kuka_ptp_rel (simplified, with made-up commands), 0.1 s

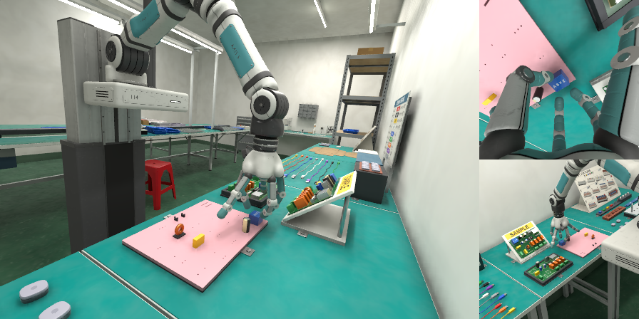R joints 5 58 85 0 38 -5, 655 -49 43, 0 0 -100, 100 0 0, 41, tips 0 -28 146, 113 -36 129, 17 23 147, -17 23 146, -111 -36 131. Torso joints 781. Base. Camera 850 -522 275, -47 86 -22, 86 50 9

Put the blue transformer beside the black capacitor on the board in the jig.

PTP_REL {A1 0.01, A2 0.34, A3 -0.21, A4 0.00, A5 -0.12, A6 0.00}
GRIP(40.3)
